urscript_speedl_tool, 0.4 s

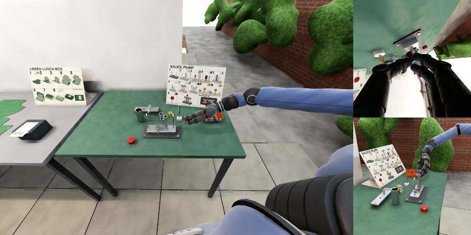R 67 513 552, -90 44 -4, -19 -47 -86, 0, tips 0 -11 176, 15 10 178, -15 7 177. Camera 609, 0 67 74, 100 1 0

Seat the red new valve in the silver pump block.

speedl(in_tool([0.094, -0.058, 0.035, -0.03, -0.07, 0.01]), a=5)
rq_move(255)
set_thumb([0.000, 0.000, 0.000])
set_index([0.000, 0.000, 0.000])
set_middle([0.000, 0.000, 0.000])
